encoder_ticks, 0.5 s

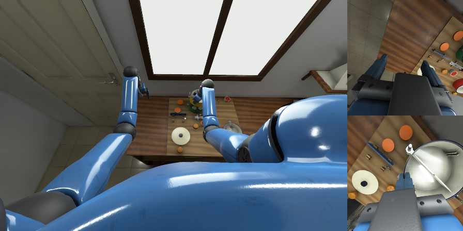R joints 17 22 80 11 -94 -54, 587 -325 176, 18 15 -97, 62 -78 -1, 4. L joints -14 40 70 0 -110 14, 634 74 286, 0 0 -100, 0 -100 0, 94. Torso joints 825. Base. Camera 95 -17 933, 48 -13 -87, -25 -97 0
2241,2297,2957,2176,976,1436,4,1885,2502,2849,2048,793,2211,94,825,0,0,2048

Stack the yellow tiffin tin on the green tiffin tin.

2240,2290,2874,2174,1069,1419,0,1885,2502,2851,2048,792,2211,94,825,0,0,2048
